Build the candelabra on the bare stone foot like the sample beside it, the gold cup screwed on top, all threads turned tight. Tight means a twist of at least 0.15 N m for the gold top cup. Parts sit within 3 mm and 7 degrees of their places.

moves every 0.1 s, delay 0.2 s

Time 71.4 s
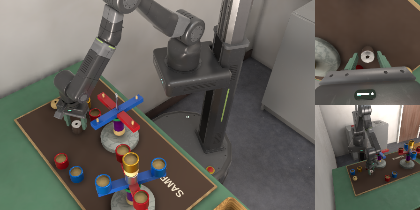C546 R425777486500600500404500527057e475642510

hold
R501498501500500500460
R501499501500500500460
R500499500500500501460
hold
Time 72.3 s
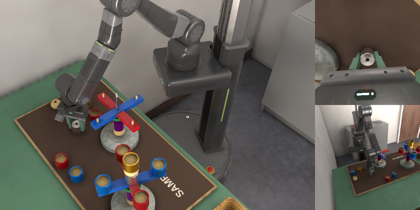C546 R425779485500600500404500527039e474644509

hold
R501499501
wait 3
R501484501
R501468501
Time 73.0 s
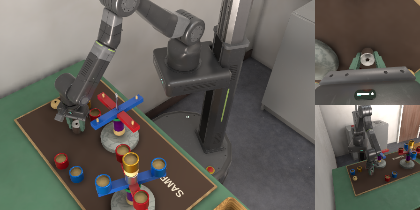C546 R425779486500600500404500527039e474644509

R502455501
R504450500500499500500
R507447499
R510447499500498500500
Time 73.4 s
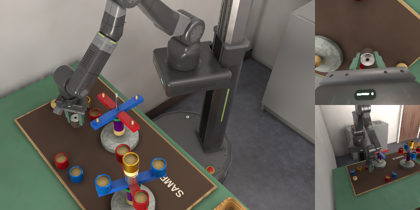C546 R426767485500600500404500527039e479637513

R513448498500497500500
R517450497500497499500
R523452496500497499500
R527455495500496500500
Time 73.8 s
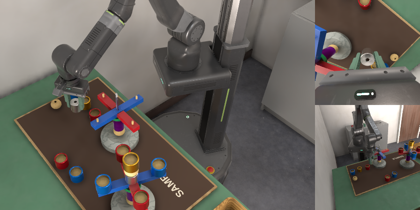C546 R430744484499600500403499524039e490625522

R533459494500494500500
R538463493500493500500
R541467492500493499500
R543470491500493499500
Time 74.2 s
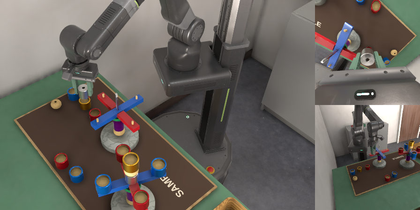C546 R441724482499600500402500518039e503616530

R545477490500492500500
R543485491500492500500
R530501494500495499500
R515515497500498499500
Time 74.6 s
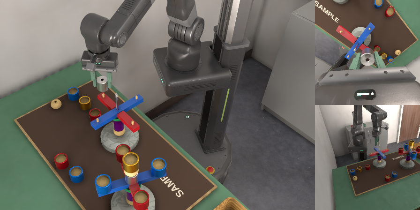C546 R460711477499600500400499506039e517610537

R505514499
hold
hold
hold
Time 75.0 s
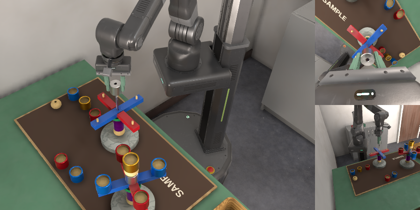C546 R469715475500600501400500501039e519609537

R500500501
R500503501
R500504501
R500504501
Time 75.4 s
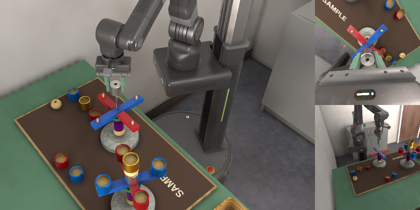C546 R469715475500600500400500501039e519609537

R500504502
R500504502
R500503501
hold
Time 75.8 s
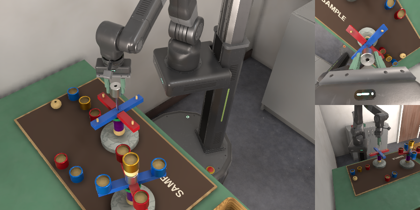C546 R469717475500600500400500501039e519610536

R501500501
hold
hold
R500512501
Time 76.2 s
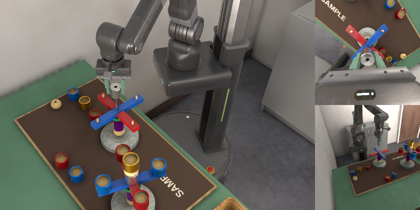C546 R469718475500600500400500501039e519610536

R500526501
R500535501
R500536501
R500528501
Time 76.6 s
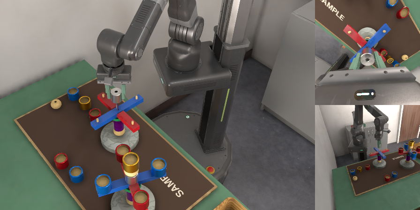C546 R469726475500600500400500501039e517611533

R500517501
R501507501
R501502501
hold
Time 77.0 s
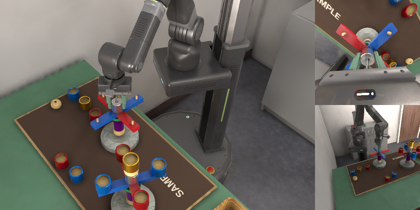C546 R469737475500600500400500501039e514614526

hold
R500500502500500500513
hold
hold
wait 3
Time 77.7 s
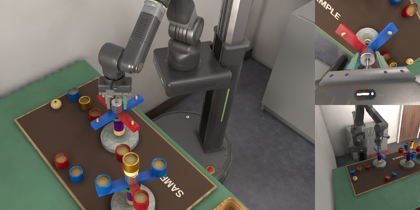C546 R469737475500600500400500501052e513614526

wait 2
R500483501
R500467501
R501455502
R499451502
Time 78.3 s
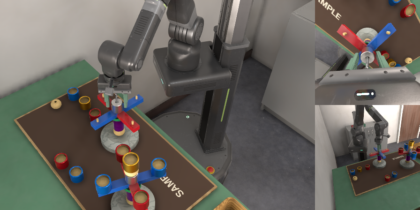C546 R468732475500600500400500501052e514614527

R489459507
R478474514500500500509
R468497520
R461517523
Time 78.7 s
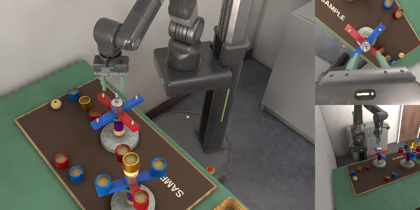C546 R465714477500600500400500501052e519609537

R459526525
R459526525
R460525525
R460525525
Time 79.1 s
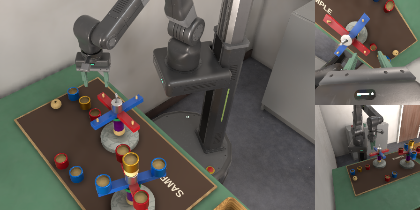C546 R448721487500600500400500501061e511611536

R460525525
R460525524
R460525525
R460525525
